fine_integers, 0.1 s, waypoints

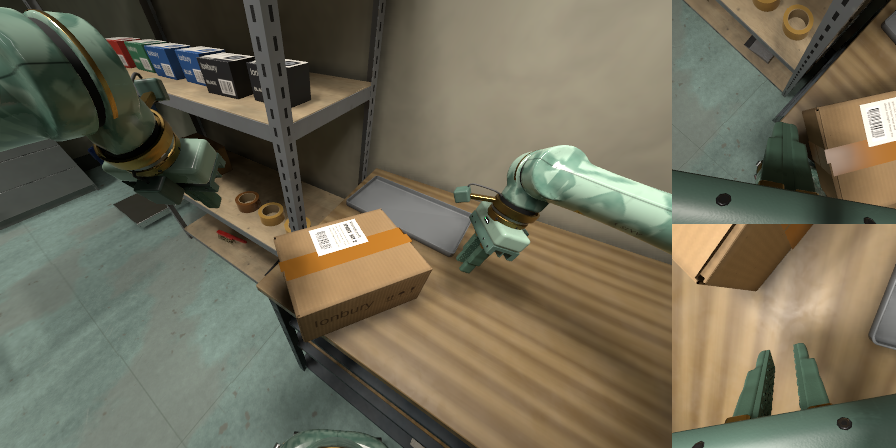R 446 -254 106, -10 22 -97, 98 -15 -14, 20. L 429 222 267, 43 0 -91, -1 -100 0, 0. Base. Head 3 45. Camera 154 4 498, 71 4 -71, 5 -100 0
44601,-25373,10635,-22112,-18799,-971,1963,42927,22233,26686,30660,-85,6844,0,0,0,0,534,7858

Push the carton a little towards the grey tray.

40933,-23227,11340,-23204,-15177,-1418,1963,42937,22217,26649,30665,-84,6851,0,-61,-32,-7,463,7858
